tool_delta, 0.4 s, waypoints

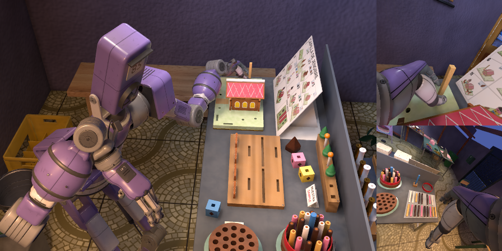R -147 887 709, 0 100 0, 82 0 -57, 96, tips 15 -12 123, 21 106 124, 4 106 125, -13 107 122. L 247 1293 1794, 73 68 -6, -9 1 -100, 17, tips 15 -24 125, 15 -69 126, 7 -44 70, -10 -40 66. Base. Camera 2171, -2 66 75, 100 3 0

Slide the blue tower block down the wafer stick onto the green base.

R500500500 L499500448t500500500i500500500m499500504r500500500
